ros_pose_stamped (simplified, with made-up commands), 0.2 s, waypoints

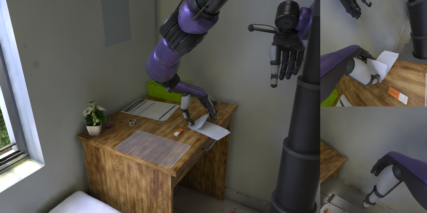R 205 -329 1016, 0 0 -100, 3 -100 0, 118, tips 16 -21 214, 37 123 219, 7 123 219, -22 124 213, -48 128 191. L 526 -142 783, -9 -7 -99, 66 75 -11, 96, tips 29 -54 216, 37 -176 220, 7 -177 219, -22 -178 213, -48 -173 184. Camera -24 1036 1445, 50 -76 -41, -84 -54 -2
right_pose: {position: {x: 0.2051, y: -0.3288, z: 1.0164}, orientation: {x: 1.000, y: 0.014, z: 0.000, w: 0.001}}
right_gripper: {position: 0.1182}
right_thumb: {thumb_x: 0.0158, thumb_y: -0.0213, thumb_z: 0.2141}
right_index: {index_x: 0.0366, index_y: 0.1229, index_z: 0.2192}
right_middle: {middle_x: 0.0072, middle_y: 0.1233, middle_z: 0.2195}
right_ring: {ring_x: -0.0217, ring_y: 0.1242, ring_z: 0.2128}
right_little: {little_x: -0.0482, little_y: 0.1281, little_z: 0.1913}
left_pose: {position: {x: 0.5259, y: -0.1417, z: 0.7829}, orientation: {x: -0.353, y: -0.934, z: 0.049, w: 0.032}}
left_gripper: {position: 0.0961}
left_thumb: {thumb_x: 0.0290, thumb_y: -0.0541, thumb_z: 0.2161}
left_index: {index_x: 0.0370, index_y: -0.1759, index_z: 0.2196}
left_middle: {middle_x: 0.0072, middle_y: -0.1768, middle_z: 0.2194}
left_ring: {ring_x: -0.0219, ring_y: -0.1775, ring_z: 0.2129}
left_little: {little_x: -0.0480, little_y: -0.1728, little_z: 0.1842}

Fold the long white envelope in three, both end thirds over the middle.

right_pose: {position: {x: 0.2049, y: -0.3287, z: 1.0165}, orientation: {x: 1.000, y: 0.014, z: 0.000, w: 0.001}}
right_thumb: {thumb_x: 0.0157, thumb_y: -0.0215, thumb_z: 0.2146}
right_index: {index_x: 0.0365, index_y: 0.1236, index_z: 0.2197}
right_middle: {middle_x: 0.0072, middle_y: 0.1235, middle_z: 0.2195}
right_little: {little_x: -0.0482, little_y: 0.1280, little_z: 0.1913}
left_pose: {position: {x: 0.5204, y: -0.1472, z: 0.7957}, orientation: {x: -0.353, y: -0.933, z: 0.053, w: 0.034}}
left_gripper: {position: 0.0981}
left_thumb: {thumb_x: 0.0286, thumb_y: -0.0519, thumb_z: 0.2165}
left_index: {index_x: 0.0369, index_y: -0.1760, index_z: 0.2195}
left_middle: {middle_x: 0.0073, middle_y: -0.1770, middle_z: 0.2192}
left_ring: {ring_x: -0.0218, ring_y: -0.1769, ring_z: 0.2131}
left_little: {little_x: -0.0489, little_y: -0.1760, little_z: 0.1826}
